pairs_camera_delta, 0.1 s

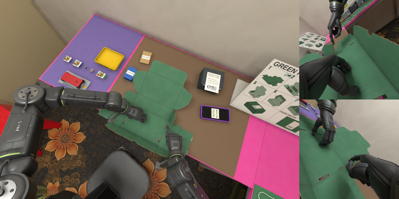R 98 190 677, -1 9 100, 4 -100 9, 0, tips 28 65 79, 24 93 102, 4 34 53, -8 31 49, -18 31 46. L -71 108 741, -2 35 94, -96 -27 8, 48, tips 13 -9 104, 18 -70 105, 3 -70 105, -11 -71 102, -23 -69 93. Base. Camera 1556, 2 -32 -95

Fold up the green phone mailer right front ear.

R: position x=+21 y=+24 z=-36 rotation rx=+0.7 ry=-3.4 rz=-7.9 thumb thumb_x=+0 thumb_y=+0 thumb_z=+0 index index_x=+0 index_y=+0 index_z=+0 middle middle_x=+0 middle_y=+0 middle_z=+0 ring ring_x=+0 ring_y=+0 ring_z=+0 little little_x=+0 little_y=+0 little_z=+1 | L: position x=-1 y=+2 z=+6 rotation rx=-0.2 ry=-0.9 rz=+0.4 grip=+3 thumb thumb_x=+0 thumb_y=-1 thumb_z=+0 index index_x=+0 index_y=-1 index_z=+0 middle middle_x=-1 middle_y=-7 middle_z=+2 ring ring_x=+0 ring_y=+0 ring_z=+0 little little_x=-1 little_y=-3 little_z=-1 | base forward=+0 left=+0 turn_left=+0.0
